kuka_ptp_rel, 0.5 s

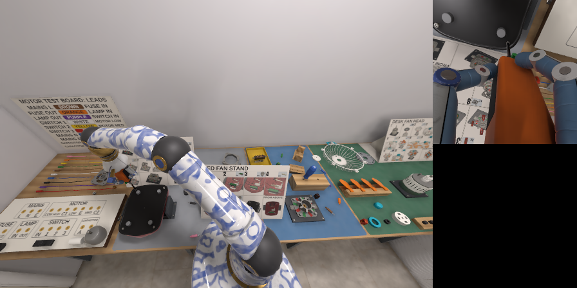R joints -36 51 23 57 -19 73 -8, 484 438 1030, 3 2 -100, 45 89 3, 34, tips 0 -18 144, 29 6 145, -21 18 144. Torso joints 585. Base. Head -15 45. Camera 20 131 1612, 68 -18 -71, -26 -97 0

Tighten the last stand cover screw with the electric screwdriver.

PTP_REL {A1 0.07, A2 -0.42, A3 0.07, A4 0.35, A5 -0.12, A6 -0.25, A7 -0.28}
GRIP(19.5)
SET_index({index_x -1.2, index_y 0.6, index_z 0.2})
SET_middle({middle_x -1.1, middle_y -1.9, middle_z 0.2})
